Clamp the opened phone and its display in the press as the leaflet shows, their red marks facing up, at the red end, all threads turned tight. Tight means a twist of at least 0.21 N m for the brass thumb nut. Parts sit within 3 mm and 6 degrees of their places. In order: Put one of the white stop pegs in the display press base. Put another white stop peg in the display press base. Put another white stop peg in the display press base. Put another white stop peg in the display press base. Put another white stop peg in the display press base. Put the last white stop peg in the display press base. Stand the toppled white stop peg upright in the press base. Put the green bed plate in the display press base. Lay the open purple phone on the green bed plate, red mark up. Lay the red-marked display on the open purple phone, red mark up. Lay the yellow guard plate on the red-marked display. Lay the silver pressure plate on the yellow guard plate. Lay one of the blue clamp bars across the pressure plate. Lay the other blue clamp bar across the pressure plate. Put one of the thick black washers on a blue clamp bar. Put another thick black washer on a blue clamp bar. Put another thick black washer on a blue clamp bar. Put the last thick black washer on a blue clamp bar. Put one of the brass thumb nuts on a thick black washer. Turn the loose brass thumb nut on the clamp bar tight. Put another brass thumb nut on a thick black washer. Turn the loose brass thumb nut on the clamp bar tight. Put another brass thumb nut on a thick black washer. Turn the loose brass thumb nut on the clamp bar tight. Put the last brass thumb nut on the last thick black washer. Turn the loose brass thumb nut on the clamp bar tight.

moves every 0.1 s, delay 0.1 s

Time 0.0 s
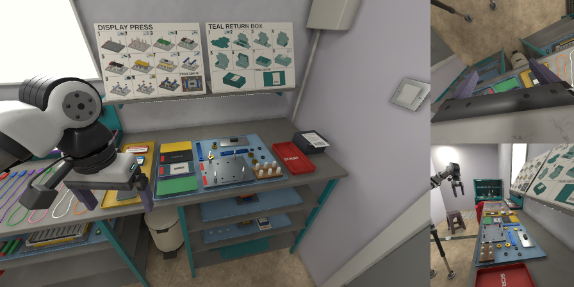C536 R448584304500600501400500503110e418552223 E502536

hold
B503498502
B510492507
B519484513
B529477520
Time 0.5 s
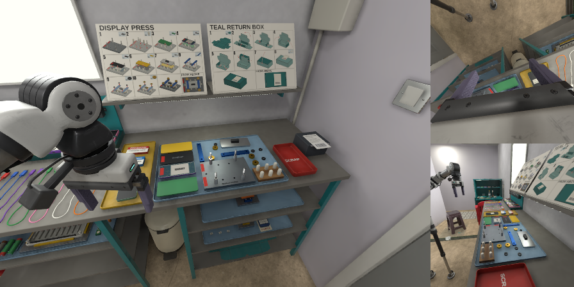C536 R448584304500600501400500503110e418552223 E502536

B538471526
B545466530
B549462533
B551461534
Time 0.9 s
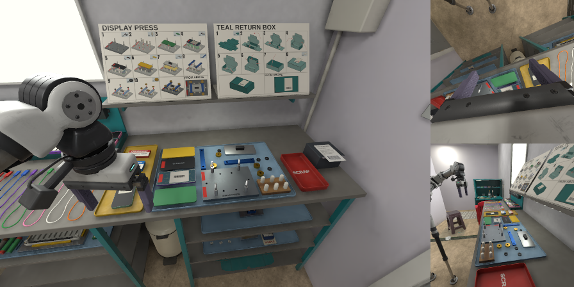C536 R448584304500600501400500503110e417552222 E502536

B551461535
B548463533
B543467530
B537472525
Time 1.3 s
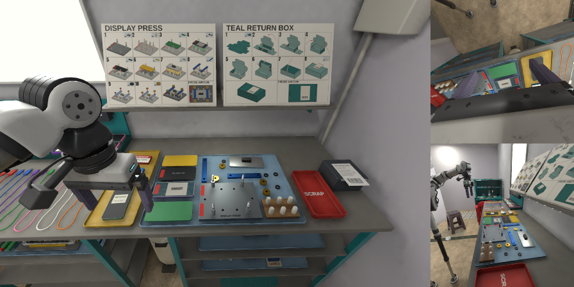C536 R448584304500600501400500503110e417552222 E502536

B529477520
B520484514
B510492507
hold
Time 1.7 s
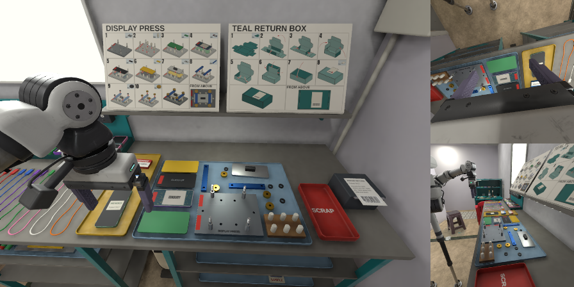C537 R448584304500600500400500503110e417552222 E502536

hold
hold
hold
hold
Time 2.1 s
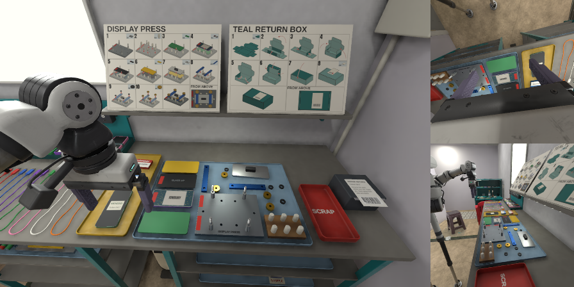C536 R448584304500600501400500503110e418552223 E502536

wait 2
E497503
E492507
E490509
hold
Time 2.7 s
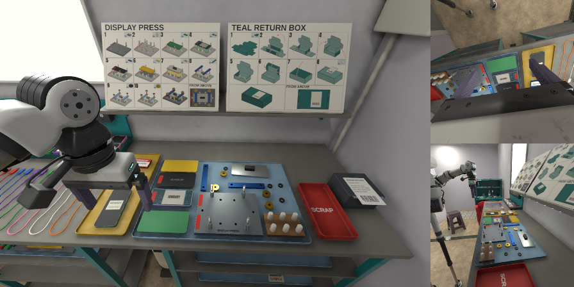C537 R448584304500600501400500502110e418552222 E502537

hold
hold
hold
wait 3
R508500503500496500460
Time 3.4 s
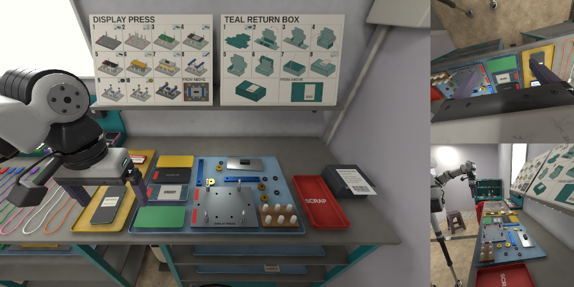C538 R446583302500600501400500500110e419551220 E500538

R519500506500492500460
R535500512500484500460e498490525
R549500517500478500460e492495544
R559501522500473500460e490499562
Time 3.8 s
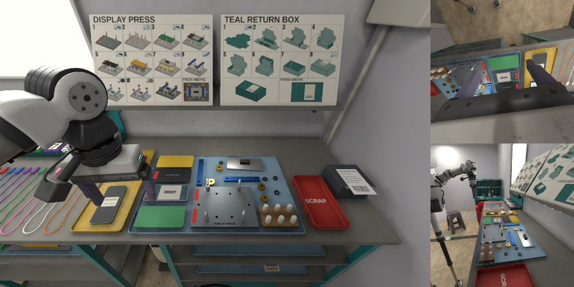C538 R453583305500600501401500488092e419548225 E500538

R563501523500471500460e494499572
R564501522500470500466e502498577
R564500522500470500500e512491574
R565500523500470500500e520486570
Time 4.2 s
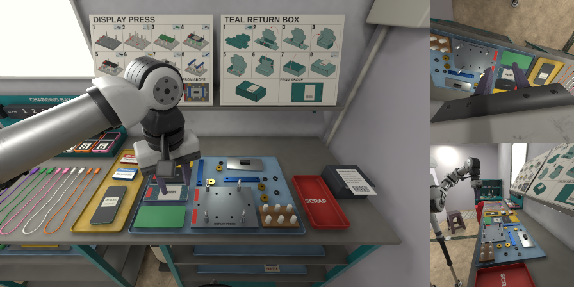C538 R479584314499600500413499450035e417547253 E500538

R565500524500470500500e528489573
R565500524501470499500e533499575
R565500524501470499500e539501571
R564500524501470499500e545504567
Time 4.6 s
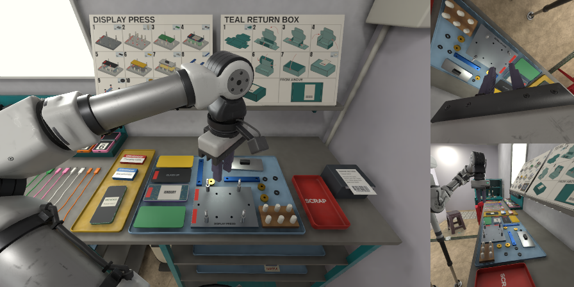C538 R506583324499600500442499419029e428542284 E500538

R564500524501470500500e550505562
R561501522500471500500e551504552
R556504520500473499500e549506542
R542514516501480499500e535510530
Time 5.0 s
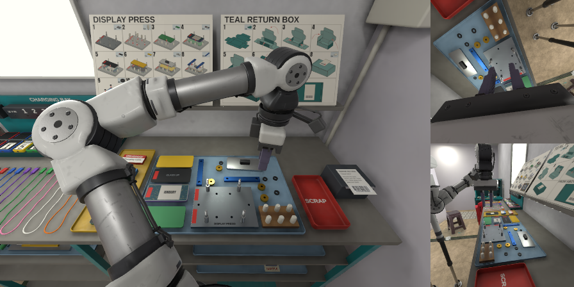C538 R532584334499600500480499402029e448544309 E500538

R527526511501488499500
R513537507
R504544503
R500547501500500500500
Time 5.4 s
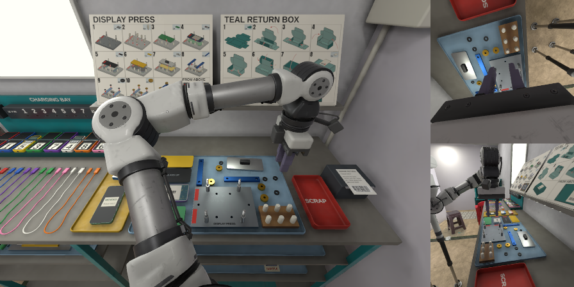C538 R545593338500600500500500400029e458548318 E500538

R499548500
R499545499
R500541500
R500530500
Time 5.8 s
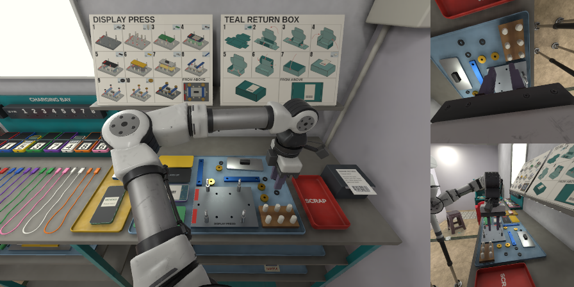C538 R545613338499600500500500400029e457556321 E500538

R500520500
R500509500
hold
hold
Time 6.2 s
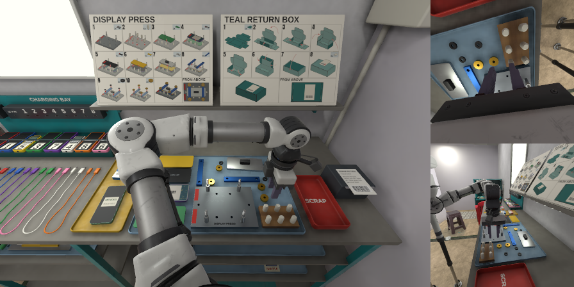C538 R545622339499600500500500400029e457560323 E500538

hold
R496505496
R492511492
R489518488
R489522487
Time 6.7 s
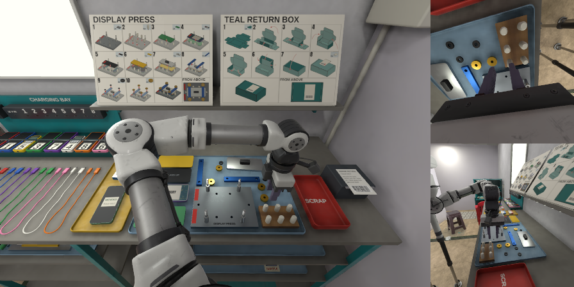C538 R544625337499600500500500400029e455561322 E500538

R493526490
R497526496
R499522499
R500515500500500500478
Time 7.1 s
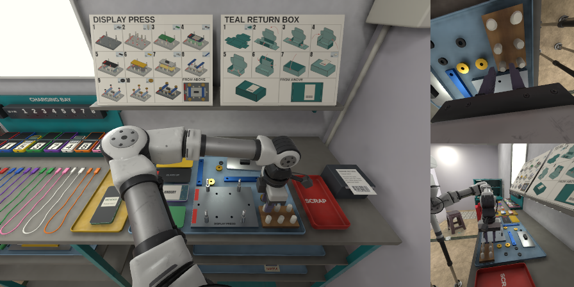C538 R541635333499600500500500400029e452565321 E500538

R500507500
hold
hold
R500500500
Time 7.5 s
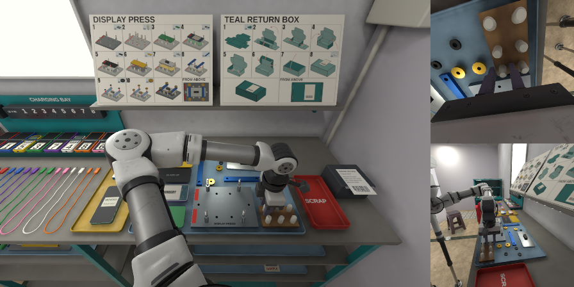C538 R541639333499600500500500400029e452567322 E500538

hold
R500499500
R500493500
R500484500
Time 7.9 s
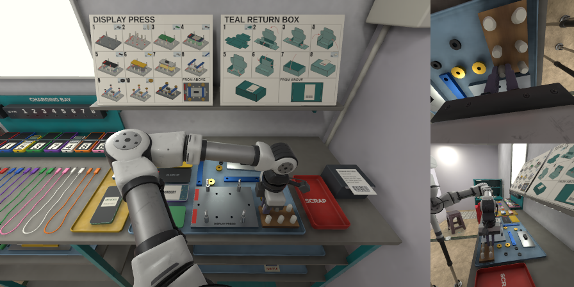C538 R541639333499600500500500400015e452567322 E500538

R498473501
R494467501
R480473501
R464485502
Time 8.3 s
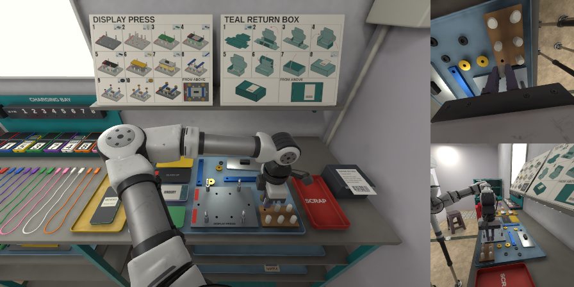C538 R540629333500600500500500400015e451562320 E500538

R447494504
R436499505
R431500505
R430500505500500500500
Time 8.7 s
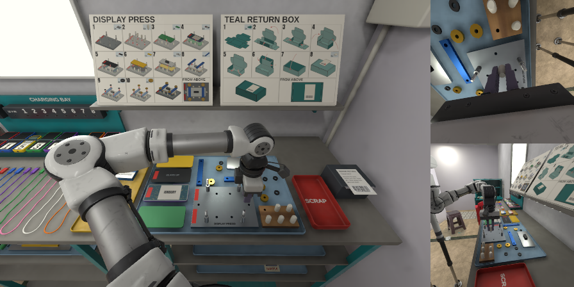C538 R520625335500600500500500400015e434562306 E500538

R433500506
R439503505
R453511504
R468520503
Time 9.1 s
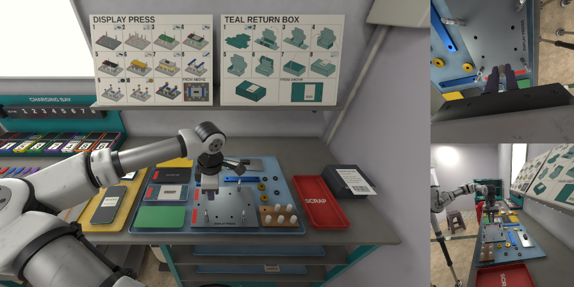C538 R492625337500600500500500400015e418566284 E500538

R484522502
R494517501
R499509500
R500503500
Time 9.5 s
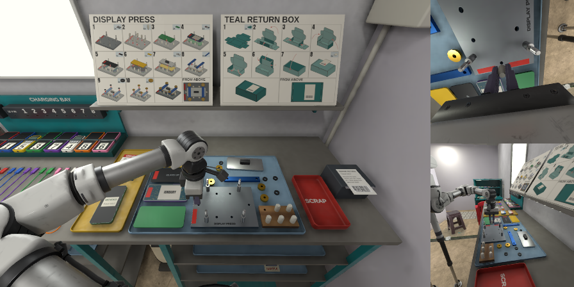C538 R483633337500600500500500400015e415571278 E500538

hold
hold
R501501500
R502503500
R502505500
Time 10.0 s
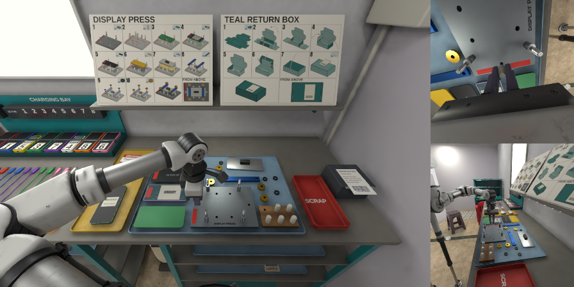C538 R483634337500600500500500400015e415571278 E500538

R501506500
R501505500
R500505500
R500505500
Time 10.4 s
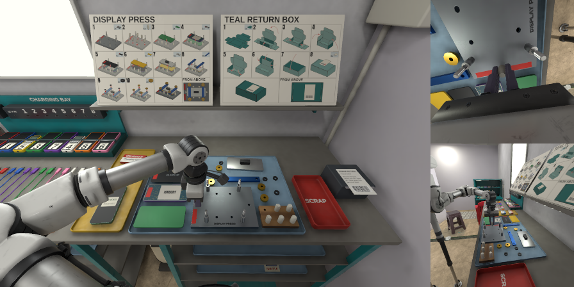C538 R483636337500600500500500400015e415572278 E500538

R500507500
R500509500
R500511500
R500501501
R500500500
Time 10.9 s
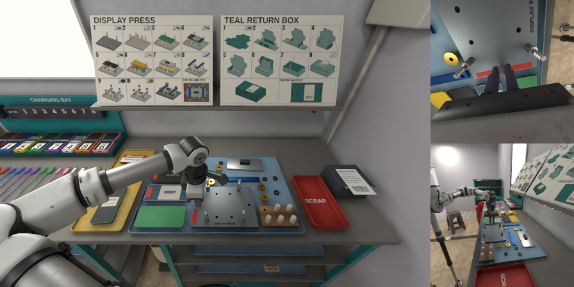C538 R483636338500600501500501400015e415573279 E500538

R500500500
hold
hold
hold
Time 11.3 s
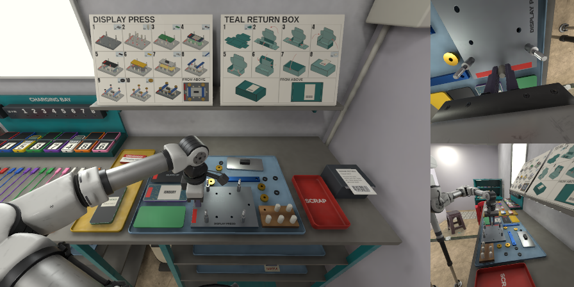C538 R483636337500600500500500400015e415572279 E500538

hold
R499500500
R499501501
R499503501
R500504500
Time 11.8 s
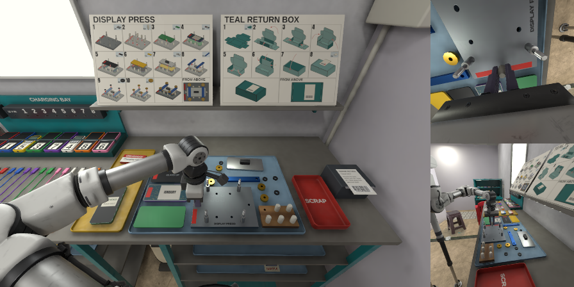C538 R483636337500600500500500400015e415572278 E500538

R500505500
R500506500
R500506500
R500506500
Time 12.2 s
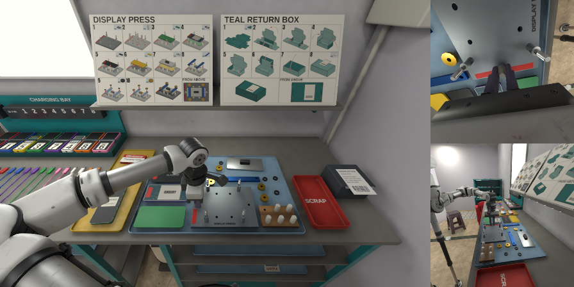C538 R483638338500600500500500400015e415573279 E500538

R500506500
R500507500
R500508500
R500510500
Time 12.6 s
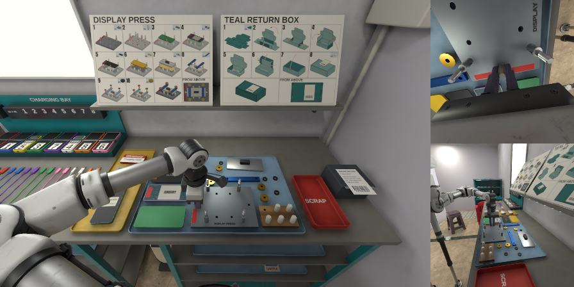C538 R483639338499600500500500400015e415574279 E500538

hold
R500510500
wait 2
R500505500500500500500
R500501500500500500514
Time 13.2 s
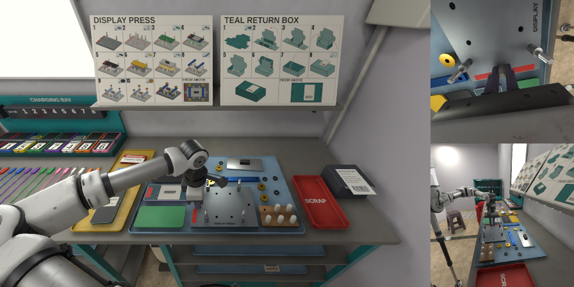C538 R483639338499600501500501400015e415574279 E500538

R500500500
hold
hold
hold
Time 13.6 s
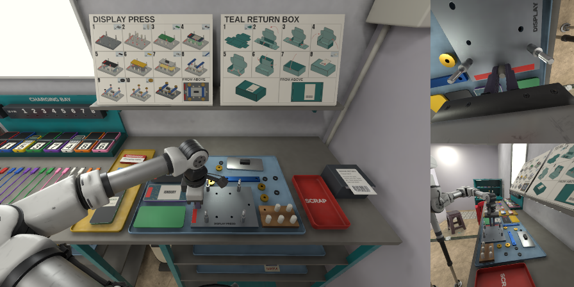C538 R483639337499600501500501400017e415574278 E500538

hold
R500499500
R500493500
R499484500
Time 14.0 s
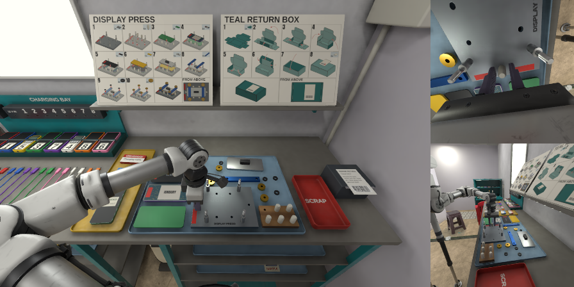C538 R483639337499600501500501400029e415574278 E500538

R500470500
R502460499
R511462497
R521472495500500501500
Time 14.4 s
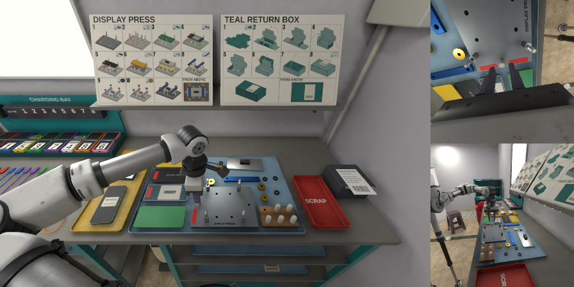C538 R483626337500600501500501400029e415568278 E500538

R538485491
R550495487
R558500485
R561501484
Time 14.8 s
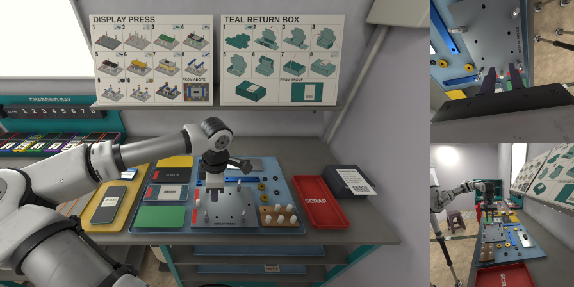C538 R500620333499600501500501400029e421561287 E500538

R562501484
R561501484
R556501486
R550503487500499500500
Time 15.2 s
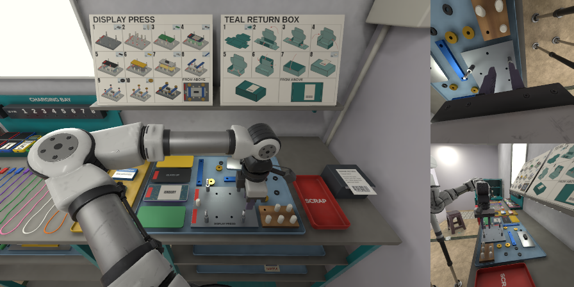C538 R526620327499600501500501400029e437556305 E500538

R537512490
R524519494
R512520498
R504515499
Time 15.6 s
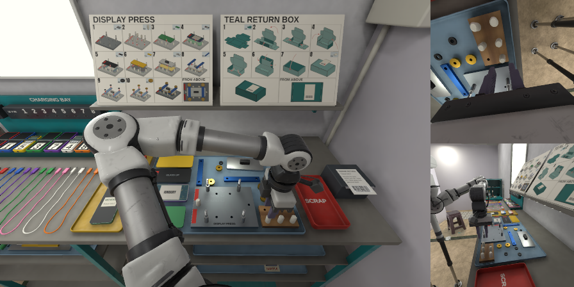C538 R540626323498600501501501400029e451554317 E500538

R501508500
hold
R500500500
hold
R500501500
R500505500499501500500
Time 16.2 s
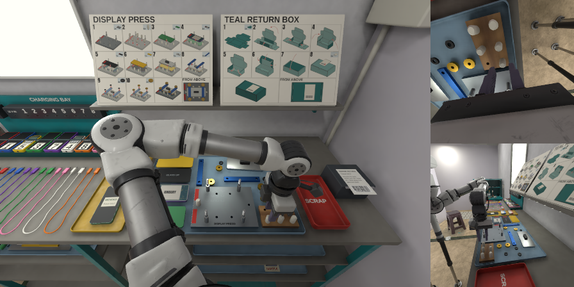C538 R541629323499600501501501400029e453556319 E500538

R500511500
R500518501e501512505
R500521500
R500518500
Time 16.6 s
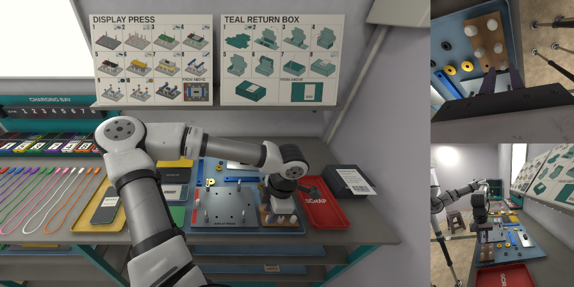C538 R541633323499600500500500400029e453559320 E500538

R500512500500500500478
R500506500
hold
hold
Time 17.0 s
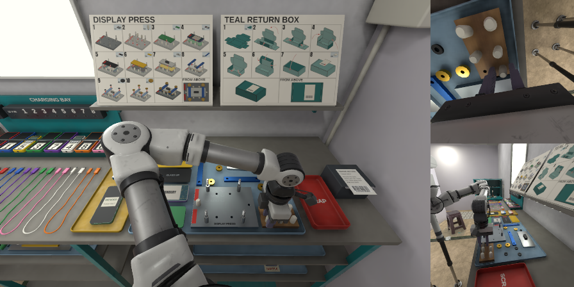C538 R541639323498600500500500400029e453562321 E500538

hold
hold
R500498500
R500493500
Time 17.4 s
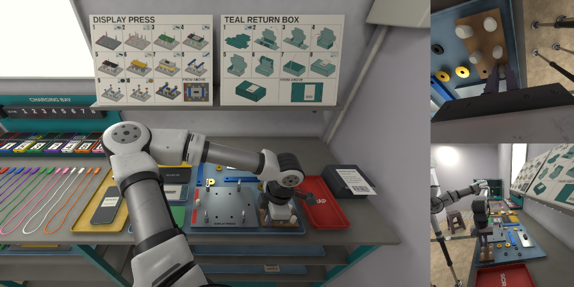C538 R541639323499600500500500400015e453562321 E500538

R500484500
R500471500
R499460501
R494458504
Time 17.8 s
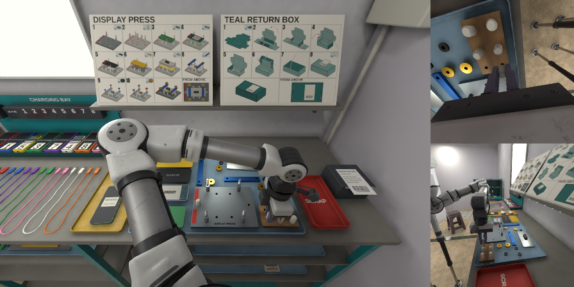C538 R541632323499600500500500400015e453558320 E500538

R486463509500500500500
R471477518
R458490527
R449498532
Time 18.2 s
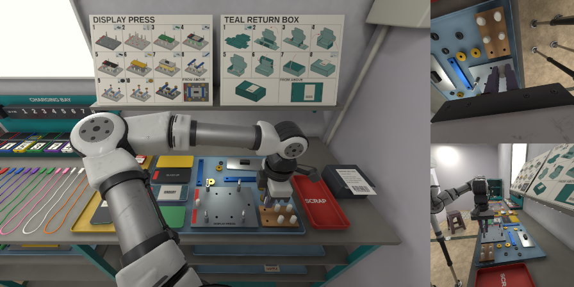C538 R535617327499600501500501400015e446553313 E500538

R445499535
R445500535
R448502533
R459511526
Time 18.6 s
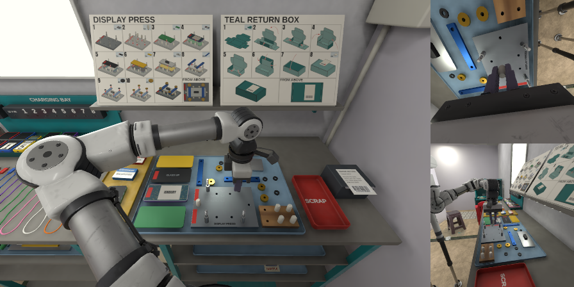C538 R512617341499600500500500400015e432558301 E500538

R471521518
R485531510
R494536504
R499530500
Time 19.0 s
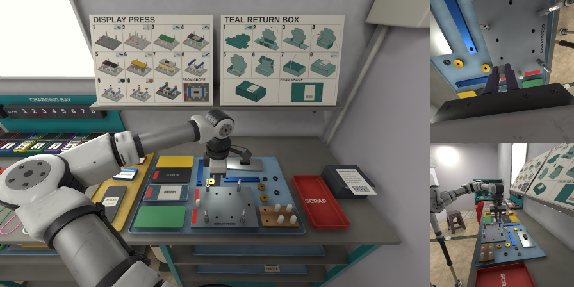C538 R499624349498600500500500400015e427564297 E500538

R500519499
R501509500
hold
hold
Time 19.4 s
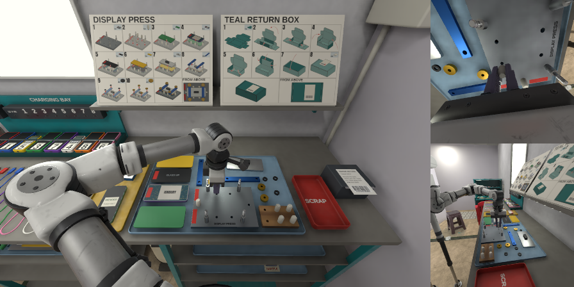C538 R499634349498600500500500400015e426568298 E500538

hold
R500500500500500499500
R501503500
R501505499
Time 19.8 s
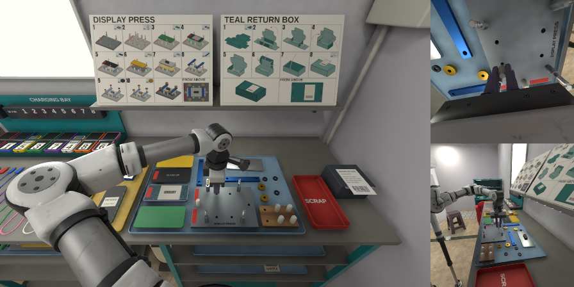C538 R499634349499600500500500400015e426569297 E500538

R501506499
R501505500
R501505500
R500505500
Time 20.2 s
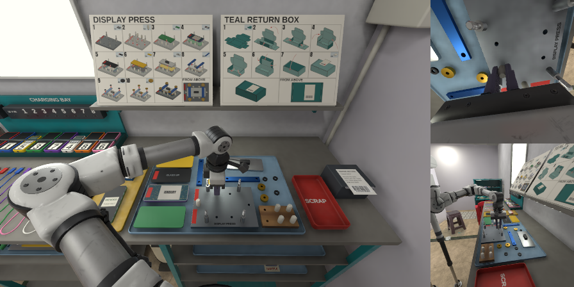C538 R499636349499600500500500400015e426570298 E500538

R500506500
R500509500
R500511500
R500513500
